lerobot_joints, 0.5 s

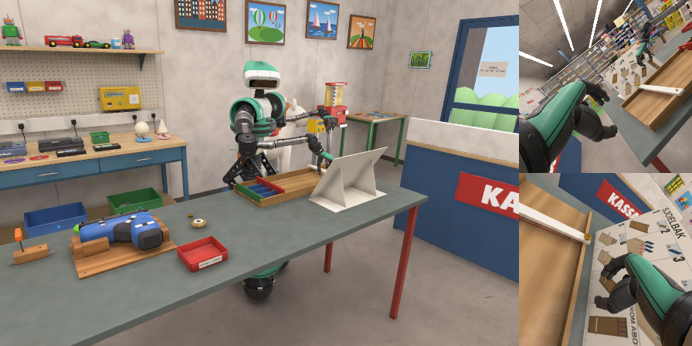R joints 48 60 -51 107 71 -57 -2, 499 -200 125, 1 0 -100, 76 64 1, 41, tips 15 19 124, 24 75 125, 6 75 125, -10 40 66, -22 39 60. L joints -21 57 38 106 125 -70 -63, 399 363 244, 32 -47 -82, -47 67 -57, 50, tips 15 -14 124, 24 -79 125, 6 -79 125, -10 -40 66, -21 -39 59. Torso joints 339. Base. Camera 821 -1883 697, -37 87 -33, 92 39 2
{"right_j1.pos": 48.4, "right_j2.pos": 60.1, "right_j3.pos": -51.1, "right_j4.pos": 107.0, "right_j5.pos": 71.1, "right_j6.pos": -57.2, "right_j7.pos": -1.6, "right_grip.pos": 43, "right_thumb_x.pos": 14.8, "right_thumb_y.pos": 18.5, "right_thumb_z.pos": 124.4, "right_index_x.pos": 23.5, "right_index_y.pos": 74.7, "right_index_z.pos": 125.4, "right_middle_x.pos": 6.4, "right_middle_y.pos": 75.0, "right_middle_z.pos": 125.0, "right_ring_x.pos": -9.8, "right_ring_y.pos": 40.0, "right_ring_z.pos": 66.1, "right_little_x.pos": -21.6, "right_little_y.pos": 38.6, "right_little_z.pos": 59.6, "left_j1.pos": -20.9, "left_j2.pos": 56.9, "left_j3.pos": 38.2, "left_j4.pos": 105.8, "left_j5.pos": 125.3, "left_j6.pos": -69.9, "left_j7.pos": -63.0, "left_grip.pos": 52, "left_thumb_x.pos": 14.5, "left_thumb_y.pos": -14.2, "left_thumb_z.pos": 124.4, "left_index_x.pos": 24.0, "left_index_y.pos": -79.5, "left_index_z.pos": 125.2, "left_middle_x.pos": 6.5, "left_middle_y.pos": -78.9, "left_middle_z.pos": 124.9, "left_ring_x.pos": -10.0, "left_ring_y.pos": -40.2, "left_ring_z.pos": 66.3, "left_little_x.pos": -21.2, "left_little_y.pos": -38.9, "left_little_z.pos": 59.2, "t1.pos": 338.9, "forward.pos": 0.0, "left.pos": 0.0, "turn_left.pos": 0.0}

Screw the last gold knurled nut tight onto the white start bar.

{"right_j1.pos": 47.4, "right_j2.pos": 62.4, "right_j3.pos": -47.9, "right_j4.pos": 98.7, "right_j5.pos": 92.8, "right_j6.pos": -61.9, "right_j7.pos": -37.4, "right_grip.pos": 43, "right_thumb_x.pos": 14.9, "right_thumb_y.pos": 18.3, "right_thumb_z.pos": 124.4, "right_index_x.pos": 23.5, "right_index_y.pos": 74.7, "right_index_z.pos": 125.4, "right_middle_x.pos": 6.6, "right_middle_y.pos": 74.5, "right_middle_z.pos": 125.0, "right_ring_x.pos": -9.8, "right_ring_y.pos": 40.2, "right_ring_z.pos": 65.5, "right_little_x.pos": -21.4, "right_little_y.pos": 38.6, "right_little_z.pos": 59.7, "left_j1.pos": -20.9, "left_j2.pos": 56.9, "left_j3.pos": 38.2, "left_j4.pos": 105.8, "left_j5.pos": 125.3, "left_j6.pos": -69.9, "left_j7.pos": -62.9, "left_grip.pos": 52, "left_thumb_x.pos": 14.6, "left_thumb_y.pos": -15.1, "left_thumb_z.pos": 124.4, "left_index_x.pos": 24.1, "left_index_y.pos": -79.6, "left_index_z.pos": 125.2, "left_middle_x.pos": 6.4, "left_middle_y.pos": -79.0, "left_middle_z.pos": 124.9, "left_ring_x.pos": -10.0, "left_ring_y.pos": -40.3, "left_ring_z.pos": 65.8, "left_little_x.pos": -20.9, "left_little_y.pos": -38.9, "left_little_z.pos": 59.2, "t1.pos": 338.9, "forward.pos": -0.1, "left.pos": -0.1, "turn_left.pos": 0.0}
